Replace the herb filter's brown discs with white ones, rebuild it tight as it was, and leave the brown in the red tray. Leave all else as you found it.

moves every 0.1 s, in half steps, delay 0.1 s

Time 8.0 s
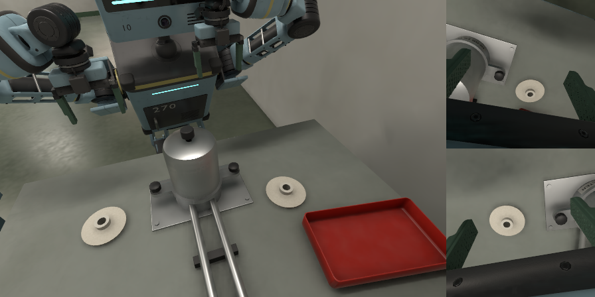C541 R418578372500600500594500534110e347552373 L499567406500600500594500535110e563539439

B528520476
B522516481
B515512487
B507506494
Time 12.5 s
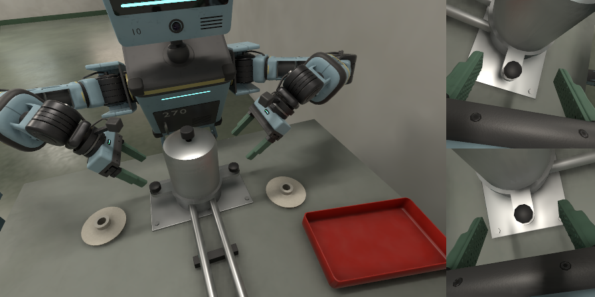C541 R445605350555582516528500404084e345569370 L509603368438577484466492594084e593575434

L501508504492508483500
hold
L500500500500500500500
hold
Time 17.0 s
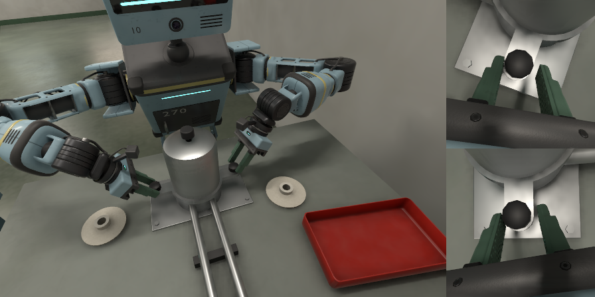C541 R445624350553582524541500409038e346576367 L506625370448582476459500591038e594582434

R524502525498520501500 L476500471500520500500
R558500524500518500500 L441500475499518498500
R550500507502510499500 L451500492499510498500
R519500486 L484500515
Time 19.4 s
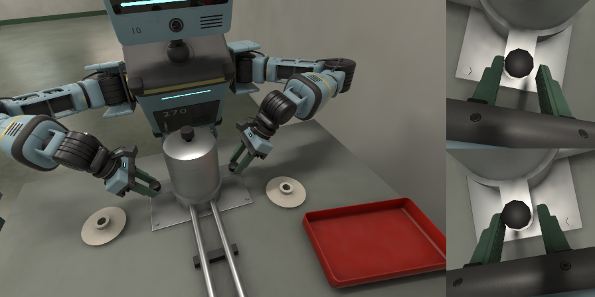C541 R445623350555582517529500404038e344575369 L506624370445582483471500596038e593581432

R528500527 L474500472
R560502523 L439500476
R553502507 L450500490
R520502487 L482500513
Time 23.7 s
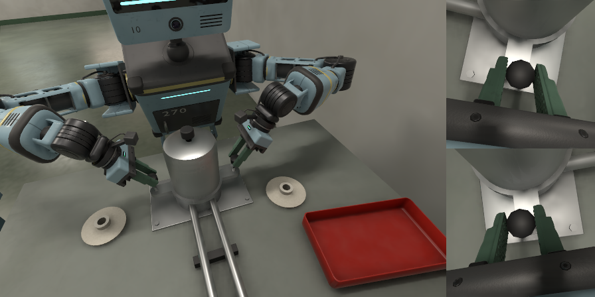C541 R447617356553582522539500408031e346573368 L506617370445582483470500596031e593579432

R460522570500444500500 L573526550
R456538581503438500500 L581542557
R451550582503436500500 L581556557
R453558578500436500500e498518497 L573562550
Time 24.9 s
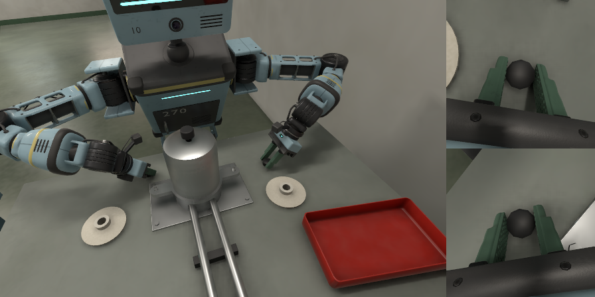C541 R431640383523582553592500461031e344584368 L531641389445582483471500596031e602589464

R500502500500502500525 L500502500500500500531
R500500500 L500500500
hold
R502494499 L499494498
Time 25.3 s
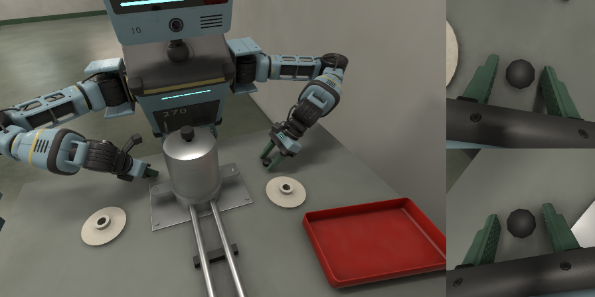C541 R431640383523582553592500461056e344584368 L532641389445582483471500596062e602589464

R502474499 L499474498e501488502
R502448499 L499448498e501482502
R503418498500502500500 L488422491500498500500e499476486
R509392496501506502500e502456503 L477402482500496503500e498472474
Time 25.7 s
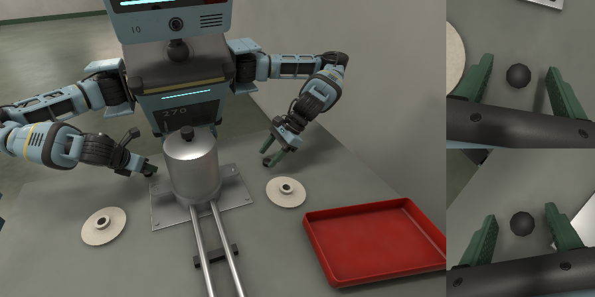C541 R431629383523582552592499460056e344580369 L531631388445582483470500595062e602586463

R520378487501514502500e508446501 L465388474498494504500e493466460
R531378482500522500500e516448498 L459382466498494504500e489460446
R545384476500530500500e521450494 L455386464500494503500e484456439
R556388468500538500500e531446492 L456394465498494504500e482456443
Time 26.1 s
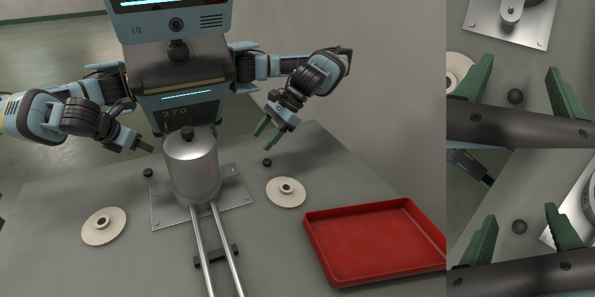C541 R439600378532582547582500443056e347568369 L521603380444580479465500594062e599577452

R570396460500546500500e538452487 L467418472498494504500
R582406453502554499500e547458482 L480446483500496503500
R593422447502562499500e555468476 L490474490500498503500
R598436444500564500500e560468477
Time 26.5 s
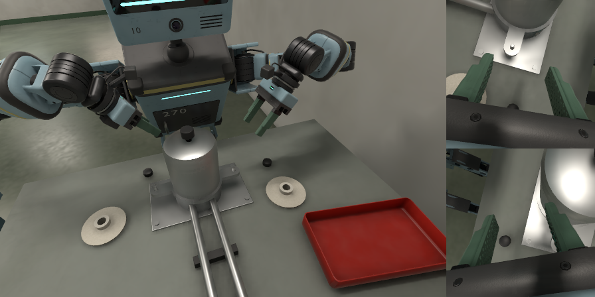C541 R455582369547582533557500418056e357559365 L517593376443579477463500593062e597571445

R596460448499560498500e562478476
R588484457499552498500
R565510473499534498500
R543528490500516500500
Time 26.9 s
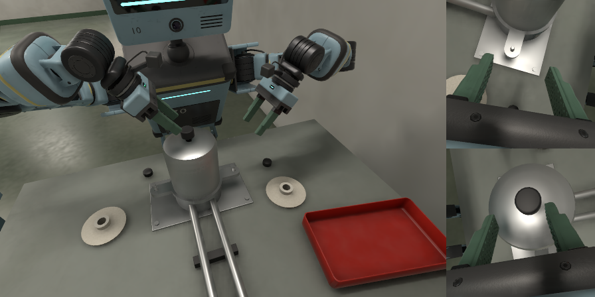C541 R473577360556582514523500403056e369553361 L517593376443579477463500593062e597571445

R529534498500506500500
R520530503
R510518503
hold
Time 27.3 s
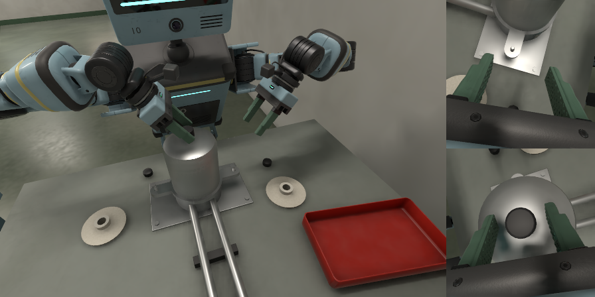C541 R478583360556582512521500402056e372554359 L517593376443579477463500593062e597571445

hold
R500500500500500500460
R500500500500500500460
R500500500500500500460
R500500500500500500463
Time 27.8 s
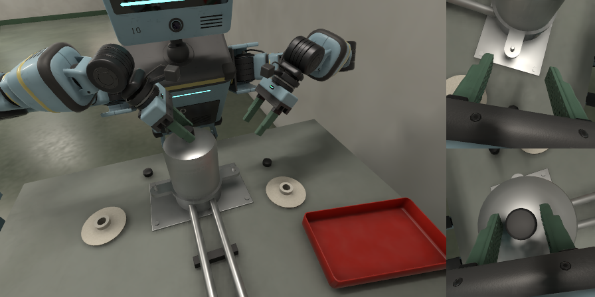C541 R478583360556582512521500402034e372554359 L517593376443579477463500593062e597571445

hold
hold
R500496500
R500480500
R500458500
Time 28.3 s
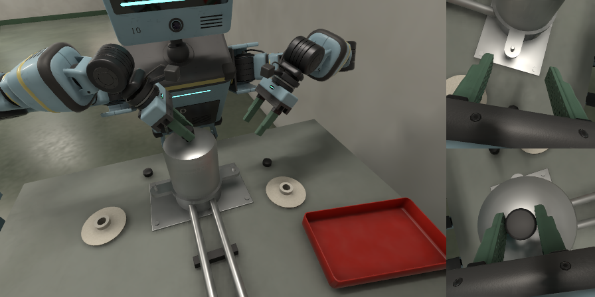C541 R478583360556582512521501402033e373554360 L517593376443579477463500593062e597572445

R500430500499500498500
R500410500e517482502
R500402500e524482502
R500406500e530484500
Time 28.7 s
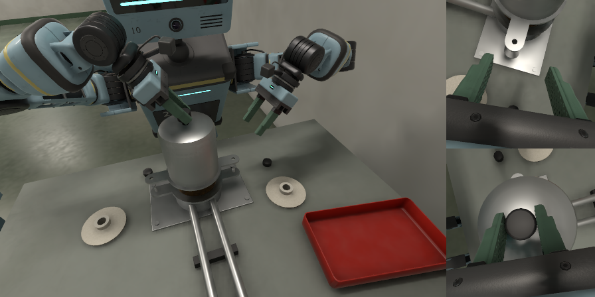C541 R478566360556582512521500402033e377550360 L517593376443579477463500593062e597571445

R500408500
R501412502e531478504
R500428500e528486501
R495448494
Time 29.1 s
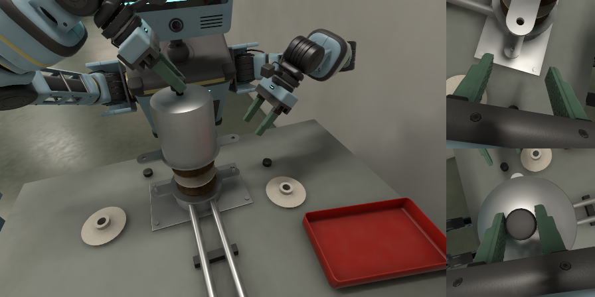C541 R478548360556582512521500402033e384546361 L517593376443579477463500593062e597571445

R489466478
R481476464
R470490447499502498500
R464502432500504500500
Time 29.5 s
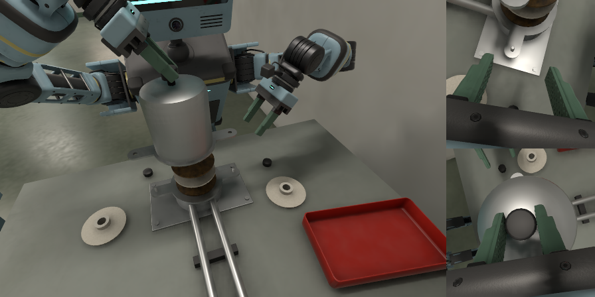C541 R473544351556582511520500402033e384545361 L517593376443579477463500593062e597571445

R458512424500504500500
R459520426
R459526426502504499500
R460530427
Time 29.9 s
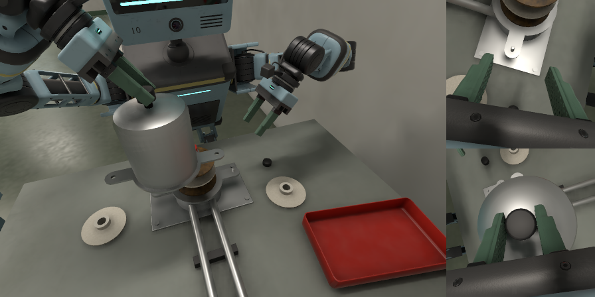C541 R465548336556582510518500402033e381550359 L517593376443579477463500593062e597571445

R461534429500504500500
R463536430
R464540432
R463544435500502500500
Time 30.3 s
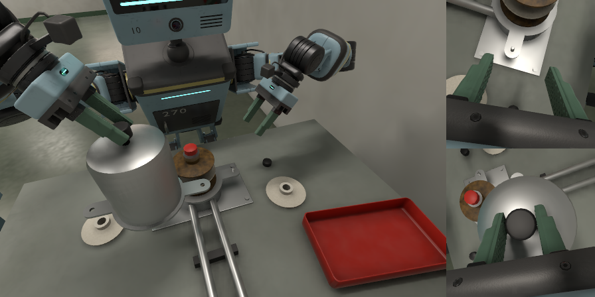C541 R456559318556582509516500401033e379556357 L517593376443579477463500593062e597571445

R465548436500504500500
R466552438
R467556442502502499500
R470558447502504499500
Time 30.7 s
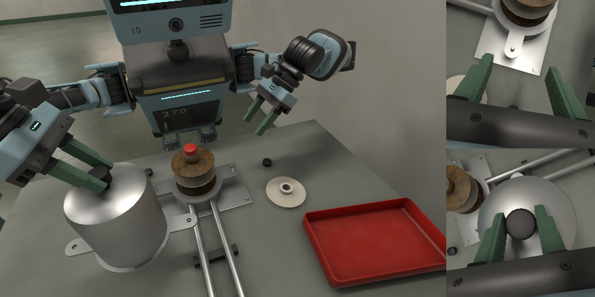C541 R449570306557582508514500401033e378563355 L517593376443579477463500593062e597571445

R473564450
R476568458e491528494 Le498500501
R480574467500502500500e488530497
R485572476
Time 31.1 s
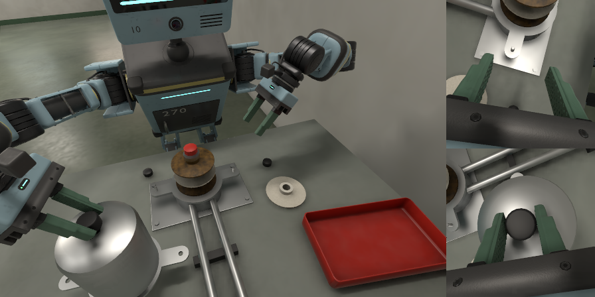C541 R444586296557582507512500401033e376570353 L517593376443579477463500593062e597572445

R490564487
R496544495
R498532501
R500520503
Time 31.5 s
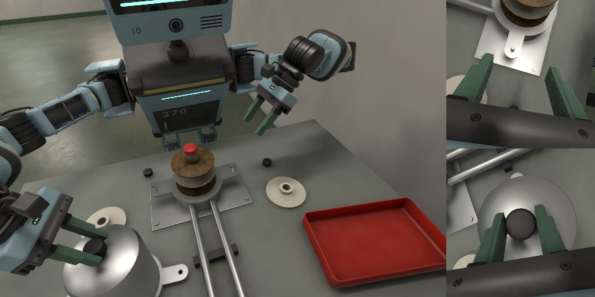C541 R443598294557582507512500401033e374576353 L517593376443579477463500593062e597572445

hold
R498506501
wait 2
R500510503500500500529 L484496492502506499496
R500508503 L465492484500516497500
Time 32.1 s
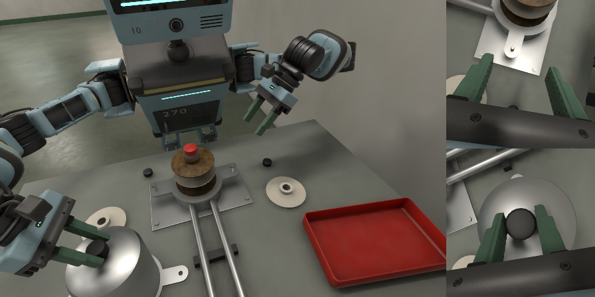C541 R444599295557582507512500401047e374577353 L515592375443579479466500594058e596572443

L442490473500526497500
R496496498 L428488464500532497500e453480411
R486482498 L417490460500536497500e439478403
R476468498 L409490459499538496500e429480403
